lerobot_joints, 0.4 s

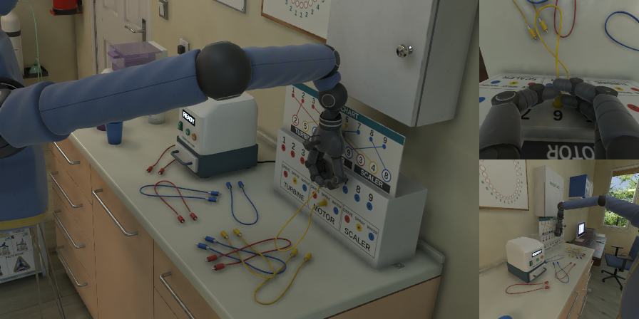R joints 117 35 -123 83 -74 22 34, 895 -325 1064, 4 2 -100, -19 98 1, 0, tips 0 -11 159, 15 -1 158, -15 13 161. Torso joints 685. Base. Camera 80 -1747 1909, 33 84 -44, 94 -34 5
{"j1.pos": 117.4, "j2.pos": 35.3, "j3.pos": -122.9, "j4.pos": 82.8, "j5.pos": -74.3, "j6.pos": 22.5, "j7.pos": 34.0, "grip.pos": 0, "thumb_x.pos": 0.0, "thumb_y.pos": -11.4, "thumb_z.pos": 159.5, "index_x.pos": 15.2, "index_y.pos": -1.2, "index_z.pos": 158.0, "middle_x.pos": -15.2, "middle_y.pos": 13.1, "middle_z.pos": 161.4, "t1.pos": 685.0, "forward.pos": 0.0, "left.pos": 0.0, "turn_left.pos": 0.0}

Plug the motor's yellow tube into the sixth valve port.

{"j1.pos": 117.4, "j2.pos": 35.4, "j3.pos": -122.7, "j4.pos": 82.9, "j5.pos": -74.1, "j6.pos": 22.2, "j7.pos": 34.2, "grip.pos": 7, "thumb_x.pos": 0.0, "thumb_y.pos": -19.0, "thumb_z.pos": 159.0, "index_x.pos": 15.2, "index_y.pos": 15.9, "index_z.pos": 159.6, "middle_x.pos": -15.2, "middle_y.pos": 17.1, "middle_z.pos": 159.8, "t1.pos": 685.1, "forward.pos": 0.2, "left.pos": 0.1, "turn_left.pos": 0.1}
